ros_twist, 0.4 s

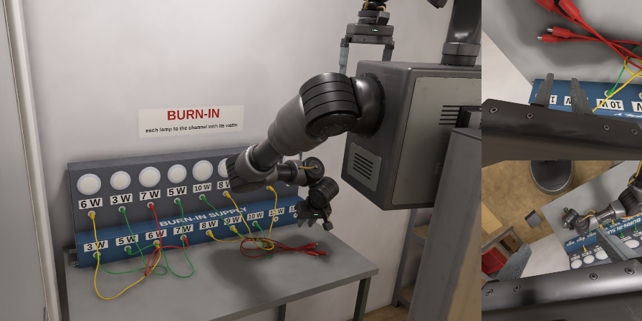R 312 48 634, 0 0 -100, 0 100 0, 110. L 494 78 89, 55 -2 -84, 5 100 1, 28. Base. Camera -603 600 712, 92 -23 -32, -23 -97 5

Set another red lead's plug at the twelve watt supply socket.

right_twist: {linear: {x: 0.000, y: 0.000, z: 0.000}, angular: {x: 0.00, y: 0.00, z: 0.00}}
right_gripper: {position: 0.110}
left_twist: {linear: {x: -0.018, y: 0.000, z: -0.018}, angular: {x: 0.21, y: 0.70, z: -1.06}}
left_gripper: {position: 0.028}
cmd_vel: {linear: {x: 0.000, y: 0.000}, angular: {z: 0.000}}
